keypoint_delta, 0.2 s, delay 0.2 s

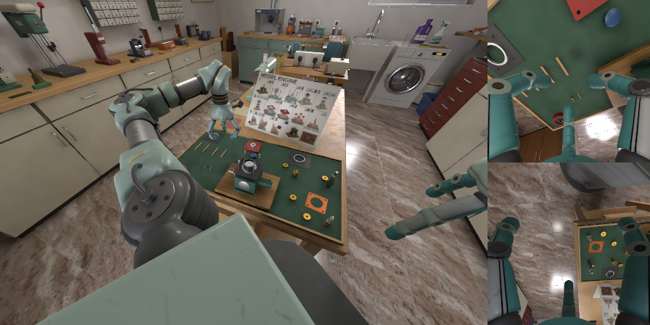R 309 246 101, 0 100 0, -52 0 85, 142, tips 0 -82 147, 71 41 147, -71 41 147. L -83 414 584, 1 100 -2, 92 -2 -40, 55, tips 0 36 136, 31 -18 136, -31 -18 136. Base. Head 59 45. Camera 538, 0 70 71, 100 0 0

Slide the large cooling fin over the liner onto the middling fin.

R500500500 L448548597503502501494500504t500500500i500501500m500500500 B500500500
